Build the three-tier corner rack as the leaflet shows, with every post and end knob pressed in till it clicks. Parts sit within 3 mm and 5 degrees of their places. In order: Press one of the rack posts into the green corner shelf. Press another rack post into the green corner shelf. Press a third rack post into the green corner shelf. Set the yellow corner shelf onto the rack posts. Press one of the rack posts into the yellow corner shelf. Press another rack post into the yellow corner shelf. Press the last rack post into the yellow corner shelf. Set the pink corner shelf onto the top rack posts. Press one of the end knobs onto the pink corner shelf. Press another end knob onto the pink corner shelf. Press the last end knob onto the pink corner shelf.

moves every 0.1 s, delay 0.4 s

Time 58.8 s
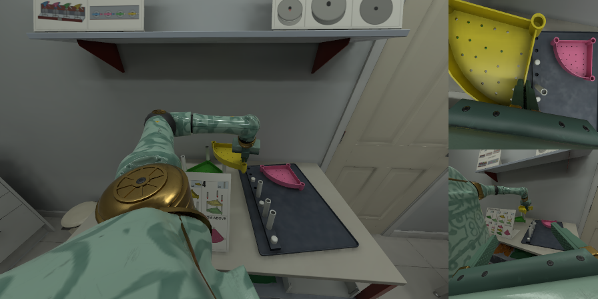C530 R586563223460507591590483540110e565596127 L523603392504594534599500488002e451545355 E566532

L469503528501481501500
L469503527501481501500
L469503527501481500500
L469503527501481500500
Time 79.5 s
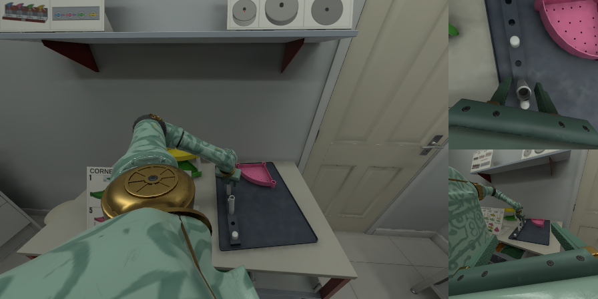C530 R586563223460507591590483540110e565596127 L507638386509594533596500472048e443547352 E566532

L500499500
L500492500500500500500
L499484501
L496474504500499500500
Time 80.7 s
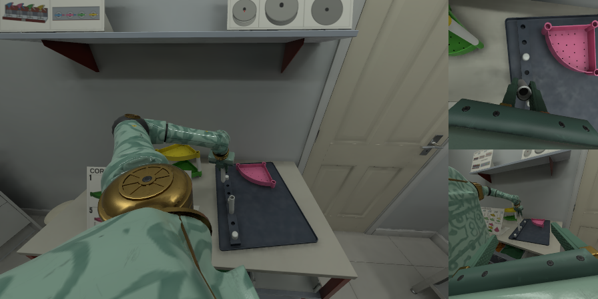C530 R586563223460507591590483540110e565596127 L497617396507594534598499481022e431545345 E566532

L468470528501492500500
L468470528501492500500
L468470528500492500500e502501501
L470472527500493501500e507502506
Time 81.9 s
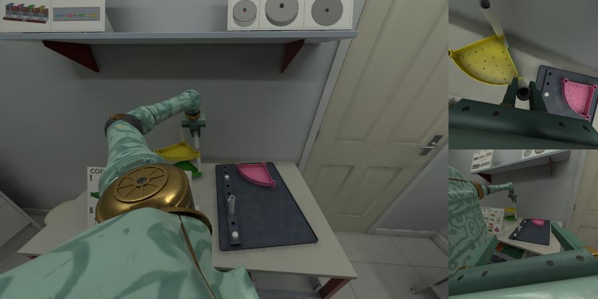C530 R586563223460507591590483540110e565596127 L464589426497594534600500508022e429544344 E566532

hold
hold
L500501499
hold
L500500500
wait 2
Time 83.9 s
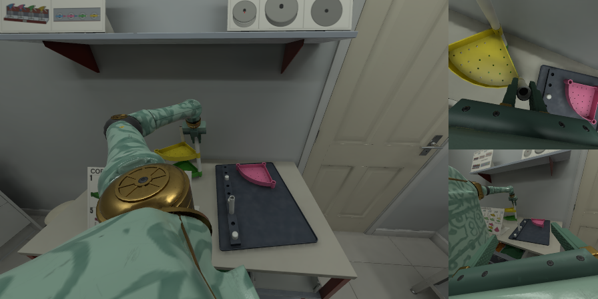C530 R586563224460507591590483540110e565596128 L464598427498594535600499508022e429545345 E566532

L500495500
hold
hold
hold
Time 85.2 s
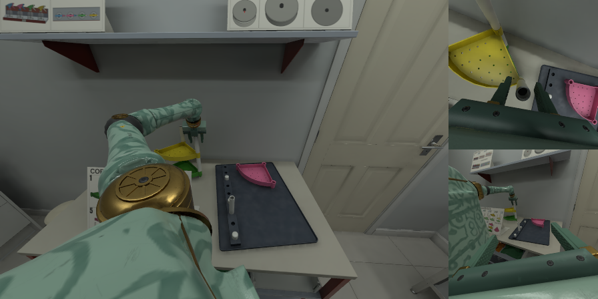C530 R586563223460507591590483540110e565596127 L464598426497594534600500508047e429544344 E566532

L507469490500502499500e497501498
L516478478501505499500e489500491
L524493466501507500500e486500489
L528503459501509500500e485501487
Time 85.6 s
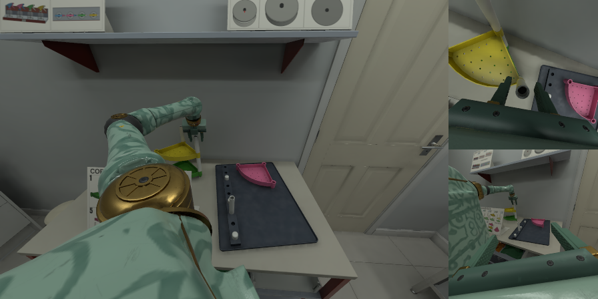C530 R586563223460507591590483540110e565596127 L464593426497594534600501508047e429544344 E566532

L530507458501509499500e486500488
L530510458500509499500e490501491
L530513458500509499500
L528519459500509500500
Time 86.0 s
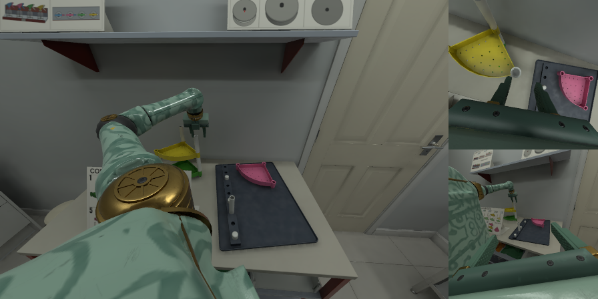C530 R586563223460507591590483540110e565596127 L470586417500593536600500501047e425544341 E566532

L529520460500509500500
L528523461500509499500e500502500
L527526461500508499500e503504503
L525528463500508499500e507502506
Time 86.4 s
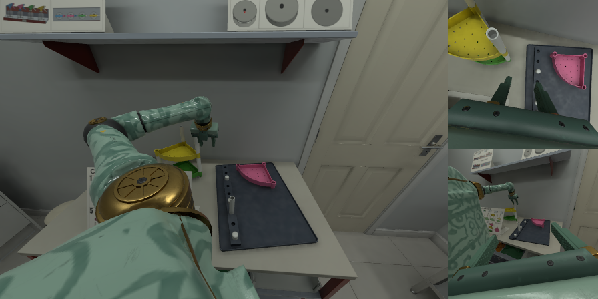C530 R586563223460507591590483540110e565596127 L484591397505592538599500487047e420544337 E566532

L525530464500508499500e510501509
L524531465501508499500e512501511
L523530465501508500500e516503514
L522528467500507500500
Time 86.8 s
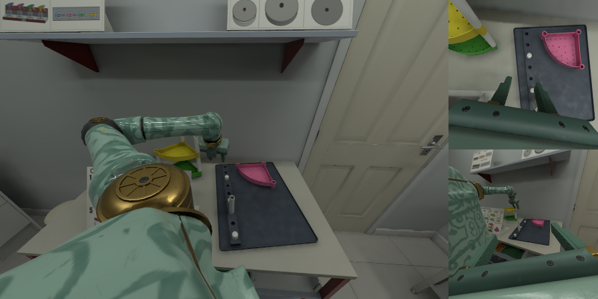C530 R586563223460507591590483540110e565596127 L494600383509592538597500476047e421544337 E566532

L520526472500506499500
L512522481500504499500
L505517491500502500500
L501509497500501500500
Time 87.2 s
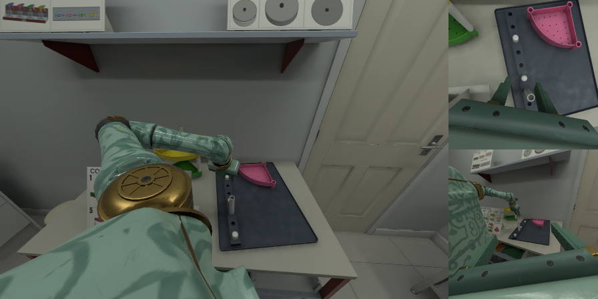C530 R586563223460507591590483540110e565596127 L504613367514592538594500465047e426545342 E566532

hold
hold
hold
hold
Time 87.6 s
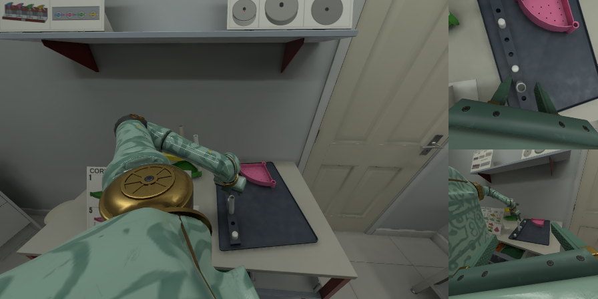C530 R586563223460507591590483540110e565596127 L510622359516591537592500460047e434546348 E566532

L500507500
L499515500
L499524500
L499529499
L499525500
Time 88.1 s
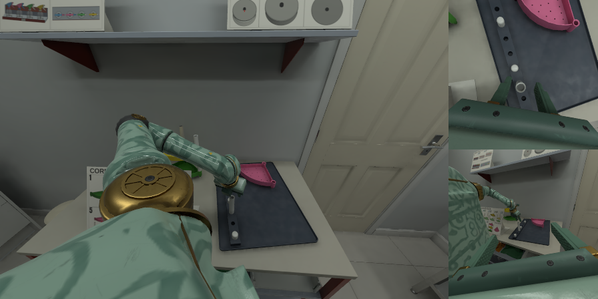C530 R586563223460507591590483540110e565596127 L510623359517591537591500459047e434546348 E566532

L499518500
L499509499
hold
hold
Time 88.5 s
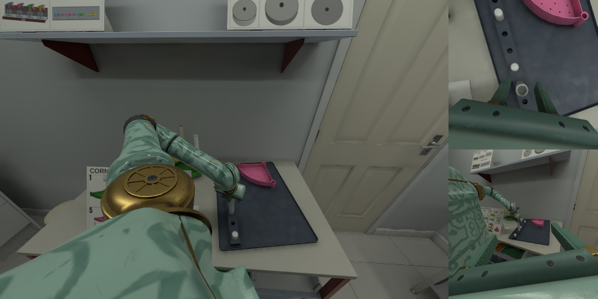C530 R586563223460507591590483540110e565596127 L510633359517591537591500460047e439547350 E566532

L500500500500501500460
L500500500500501500460
L500500500500500500460
L500499500500500500490
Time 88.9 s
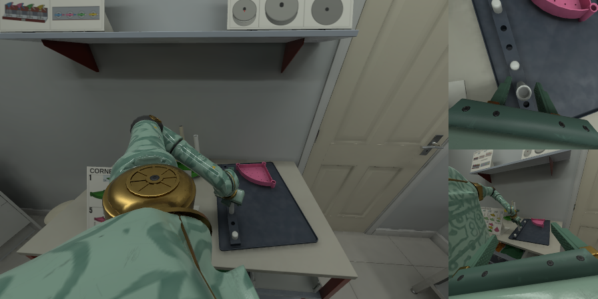C530 R586563223460507591590483540110e565596127 L510638359517591537591500460047e442547352 E566532

L500498500500500500490
L500492500500500500490
L500483500
L498472501500499500500
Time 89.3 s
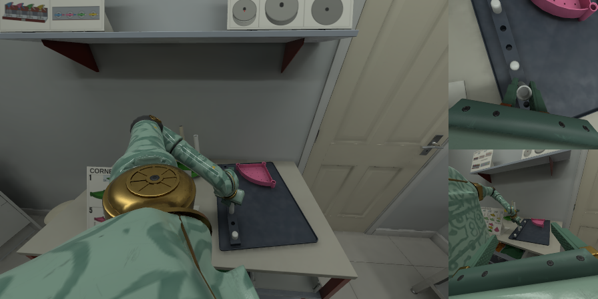C530 R586563223460507591590483540110e565596127 L510638359517591537591500459022e442547352 E566532

L496465503500498500500
L491462511500497500500e475497485
L484463519500495500500e471499480
L476468527500493500500e473497479
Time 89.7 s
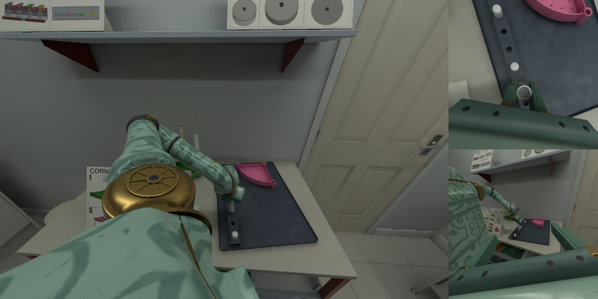C530 R586563223460507591590483540110e565596127 L510631359517591537591500459022e437546350 E566532

L470472534500492501500e475498479
L468474537500491500500e479500480
L468475537500490500500e482499483
L467475537500490500500e486497486
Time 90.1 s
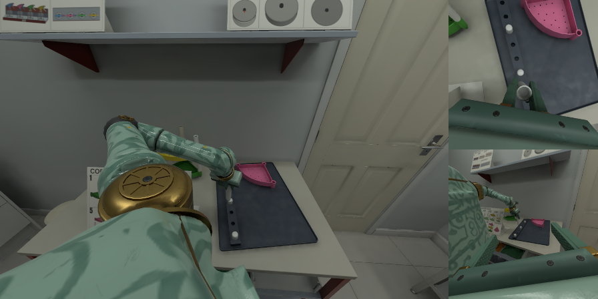C530 R586563223460507591590483540110e565596127 L503616367515591538594499465022e426545342 E566532

L467475537501490501500e492498491
L465476537501490501500e493500492
L464477535500490500500
L462479533500490500500
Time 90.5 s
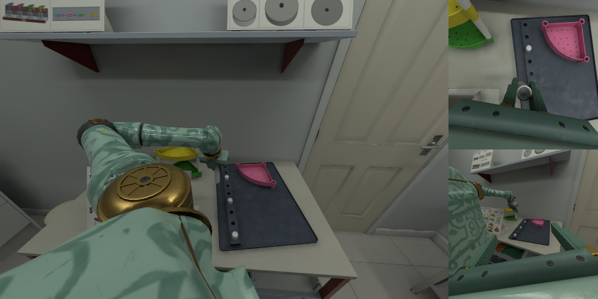C530 R586563223460507591590483540110e565596127 L491606380510592539597499477022e419545335 E566532

L460481533501490501500e497499497
L458484531501490501500e498501498
L455486530501489501500e498500497
L453488528501489501500e499501498
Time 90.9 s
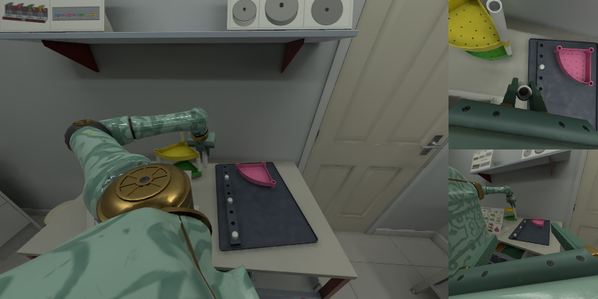C530 R586563223460507591590483540110e565596127 L476596396504592540600499491022e415544331 E566532

L453489526501489500500e500501500
L451492523500489500500e500500500
L448496521500489501500e502501503
L447498519501490501500e501502501
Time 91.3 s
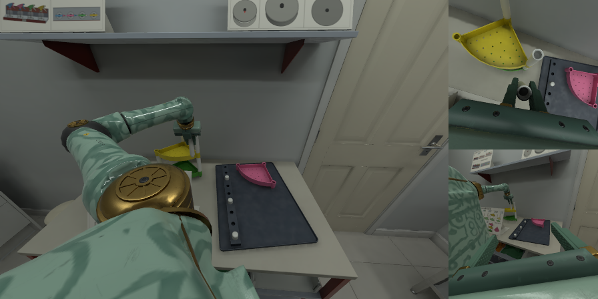C530 R586563223460507591590483540110e565595127 L458589410498592540600500506022e415543330 E566532

L448500518501490501500e503503503
L448500517501489501500e506503507
L448500517501489501500
L450500516500490501500
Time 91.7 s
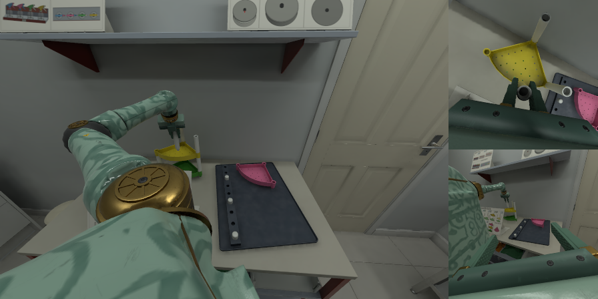C530 R586563223460507591590483540110e565596127 L437586420492592539598499522022e415544331 E566532

L455500515500491502500
L470505510501494502500
L484509505501497502500
L494507502
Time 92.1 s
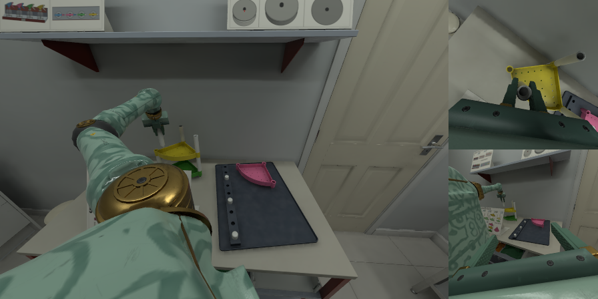C530 R586563223460507591590483540110e565596127 L412586428486592537593499538022e419544336 E566532

hold
L500500500
hold
L500500500
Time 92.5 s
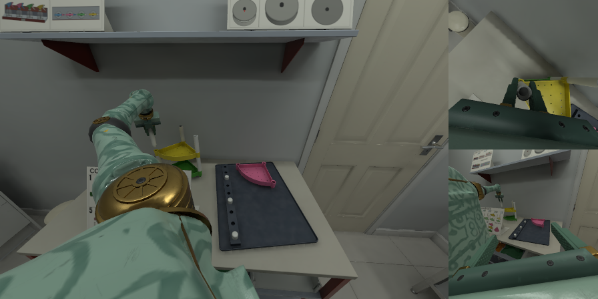C530 R586563223460507591590483540110e565596127 L403589431482591536590500543022e423545339 E566532

L501506502
L501512503
L501514503
L500512501
L500510500
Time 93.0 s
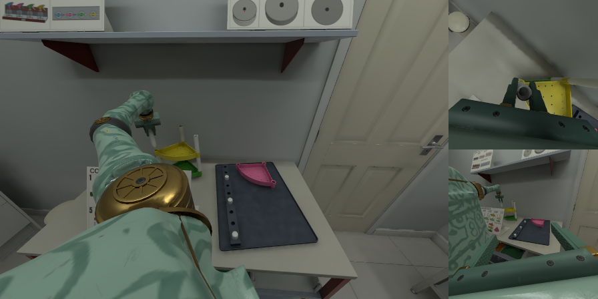C530 R586563223460507591590483540110e565596127 L403589431482591537590500543022e423545340 E566532

L500509499
L500509499
L500508500
L500506500
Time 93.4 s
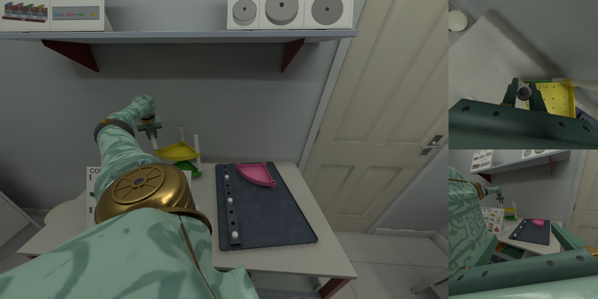C530 R586563223460507591590483540110e565596127 L403595432482591537590500543022e425547340 E566532

L500505501
L500502501
L500499501
L500497500
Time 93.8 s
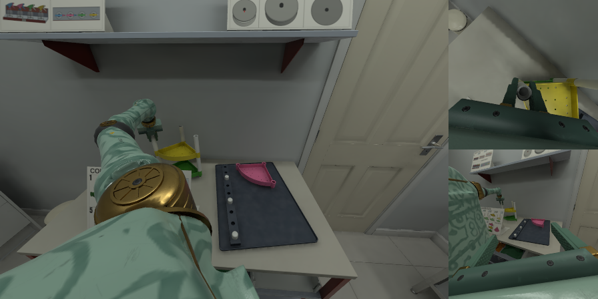C530 R586563224460507591590483540110e565596128 L403598433483591537590499544022e424548341 E566532

L500495500
hold
hold
hold
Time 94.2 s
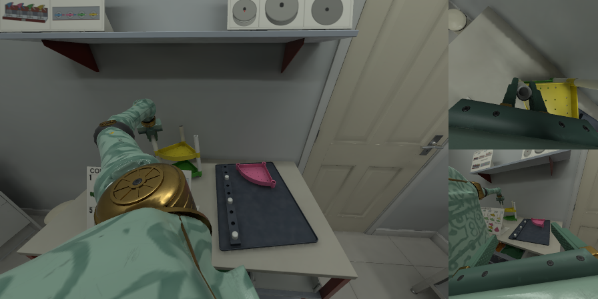C530 R586563223460507591590483540110e565596127 L403598432482591537590500543022e424547340 E566532

hold
hold
L500498499
hold
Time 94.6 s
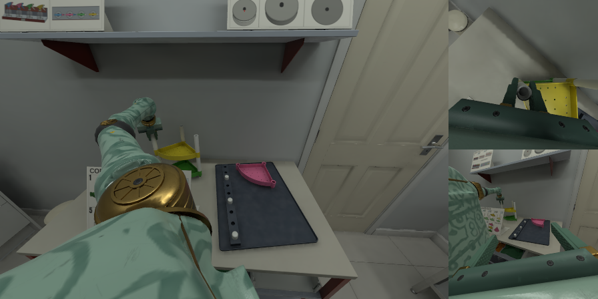C530 R586563223460507591590483540110e565596127 L403597432482591536590501543022e425547341 E566532

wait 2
L500501499
L500503499500500499526
L500503500
L500501500500500500500
hold
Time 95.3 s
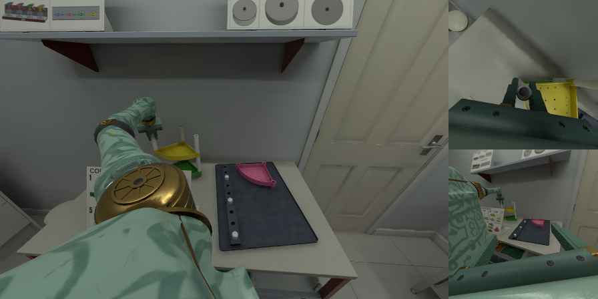C530 R586563223460507591590483540110e565596127 L403597432482591536590501543022e424547340 E566532

L500498499
L500491500
L500482500
L502470500
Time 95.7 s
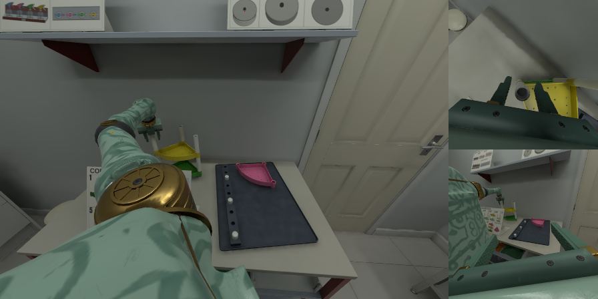C530 R586563223460507591590483540110e565596127 L403598432482591537590500544048e425547340 E566532

L506461501
L520463505
L534472509
L546486512501501501500
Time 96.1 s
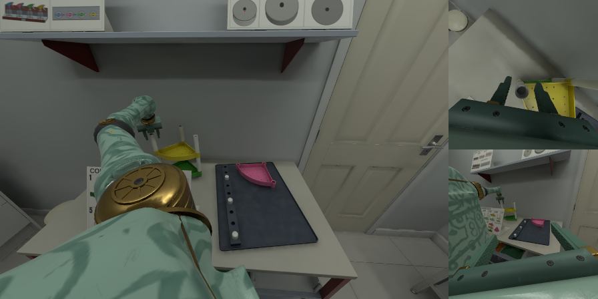C530 R586563223460507591590483540110e565596127 L403592432482591537590500543048e424545340 E566532

L553498513501501501484
L555504512501501500500
L555506512501501500500
L554507511501501500500
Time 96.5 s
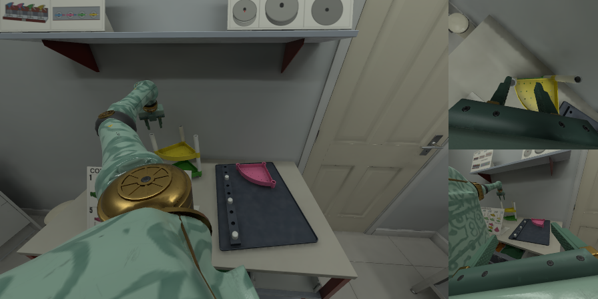C530 R586563223460507591590483540110e565596127 L414578435482591537590500543048e428541344 E566532

L555509509501501500500
L555512506501501500500
L554514504
L553516501501501500500
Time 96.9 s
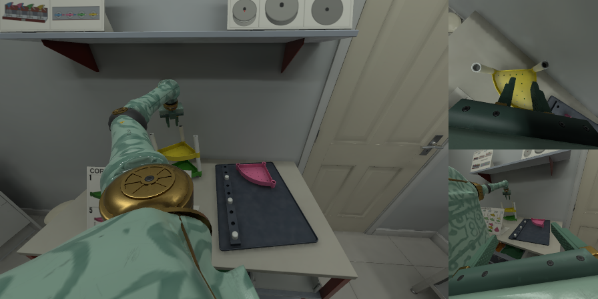C530 R586563223460507591590483540110e565596127 L437580440482591538591500542032e436541349 E566532

L552519498501502500500
L551522495
L549523493501501500500
L548525490
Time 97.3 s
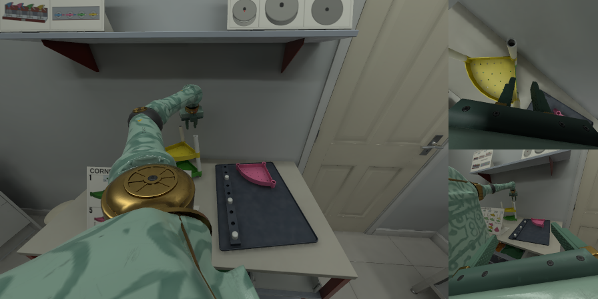C530 R586563223460507591590483540110e565596127 L458585442482590539591500541032e443542352 E566532

L547527488501501500500
L546529487e521505505
L545529485500502499500
L545528485501502499500
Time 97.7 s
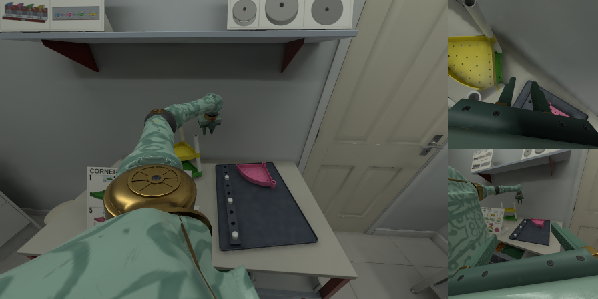C530 R586563223460507591590483540110e565596127 L480594440482590540592500540032e452545356 E566532

L544531484
L544530485
L543531486501501500500
L534534488
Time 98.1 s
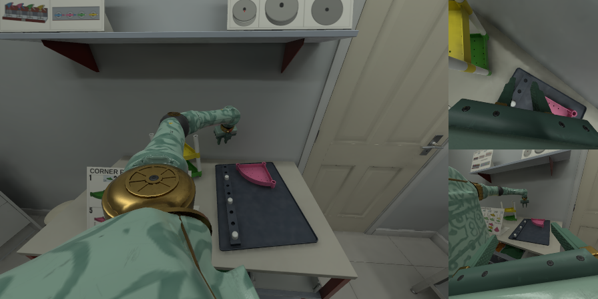C530 R586563223460507591590483540110e565596127 L503609433483590541593500538032e464549359 E566532

L524537491
L512531496500501500500
L504523499
L500511500
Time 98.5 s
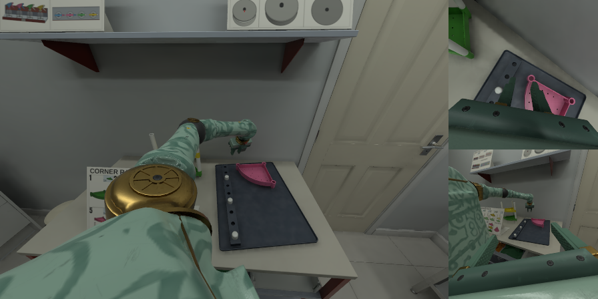C530 R586563223460507591590483540110e565596127 L519621428483589542593500537032e475554359 E566532

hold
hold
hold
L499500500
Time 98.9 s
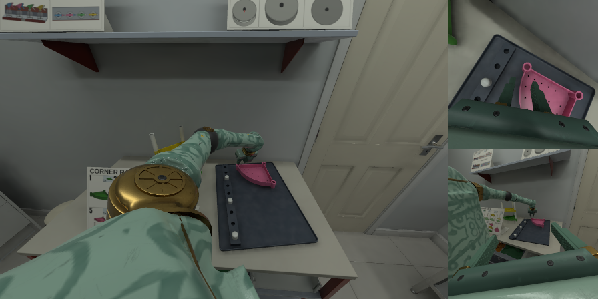C530 R586563223460507591590483540110e565596127 L526634425483589542593500537032e483560357 E566532

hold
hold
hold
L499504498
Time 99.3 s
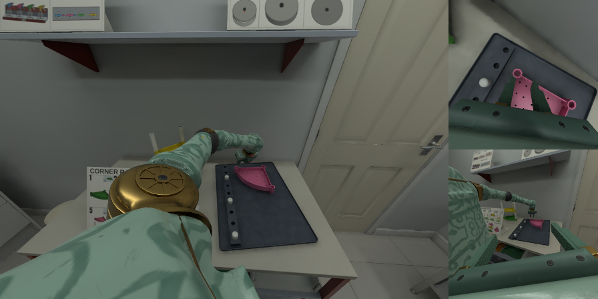C530 R586563223460507591590483540110e565596127 L526635425483589542593500537032e484561357 E566532

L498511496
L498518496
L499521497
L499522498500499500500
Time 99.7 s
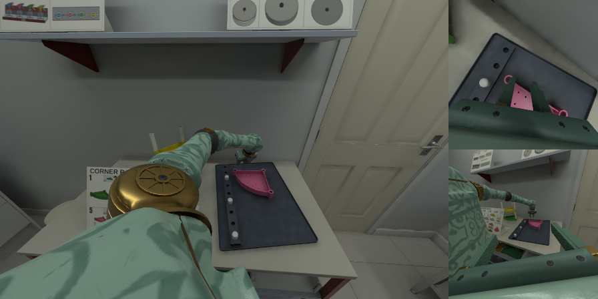C530 R586563223460507591590483540110e565596127 L526635425483589542593500537032e484561357 E566532

L500521499
L500517500
L500519499500501499468
L500520499
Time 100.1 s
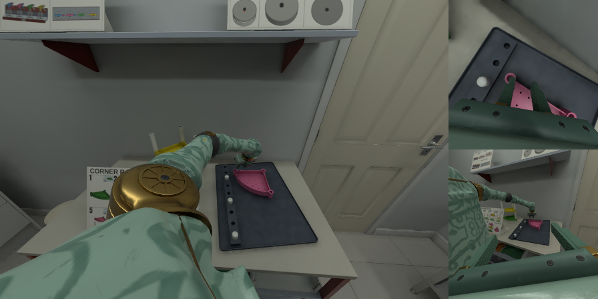C530 R586563223460507591590483540110e565596127 L525642424483589542593500537032e485564357 E566532

hold
hold
L501519501
L501513501
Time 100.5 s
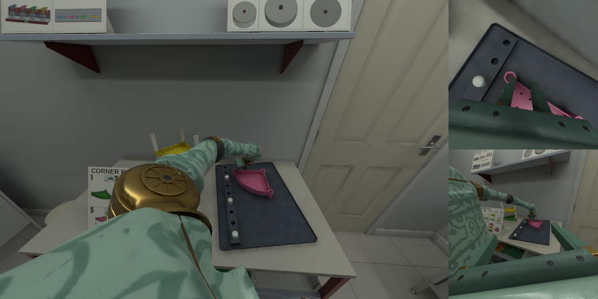C530 R586563224460506592590483540110e565596129 L525646426482588544593501538017e488567357 E566532

L501504501
L501490501
L501474500499500499500e488482506
L499462499
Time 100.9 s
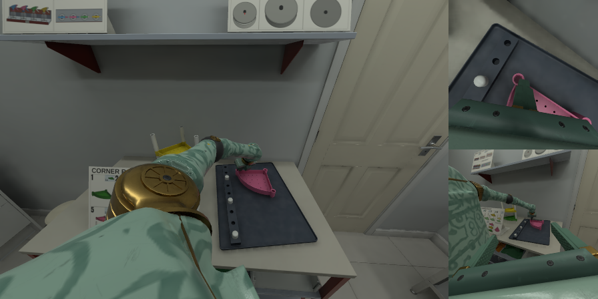C530 R586563224460506591590483540110e565596129 L525646425482588544593500538000e487567357 E566532

L497460498500499499500
L494461500
L491462501499498500500
L487461500499497500500
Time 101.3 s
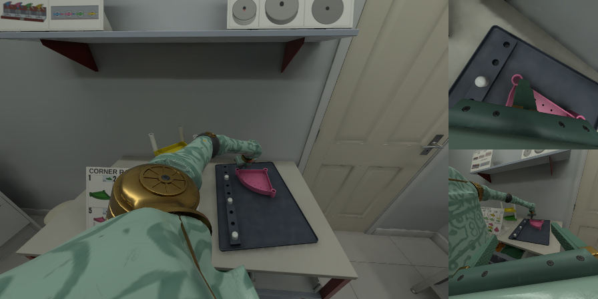C531 R586563223460507591590483540110e565596127 L525641423483589542593500537000e484562356 E566532

L483459499500497500500
L478460500500496500500
L473462501499495500500
L468464501499495500500
